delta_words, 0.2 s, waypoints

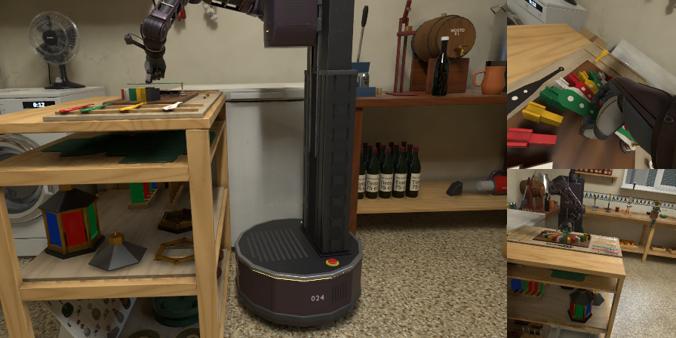R -359 51 1288, -21 98 -3, -11 0 99, 13, tips 14 20 90, 15 55 91, 5 37 58, -8 35 51, -18 34 47. Base. Camera 944, -1 27 96, 100 2 0

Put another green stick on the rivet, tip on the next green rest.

R down 5 close 2t500501500i500498499m500500500r500500501l500500500
